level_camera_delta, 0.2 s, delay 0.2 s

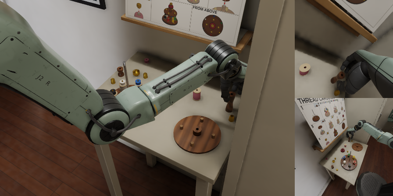R 229 714 725, 0 100 0, 74 0 68, 38, tips 19 28 148, 31 85 150, 8 85 150, -14 48 80. Camera 800, -5 70 71, 100 8 0

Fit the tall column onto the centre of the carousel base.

R497505503500500500501t500500500i500500500m500500500r500500500
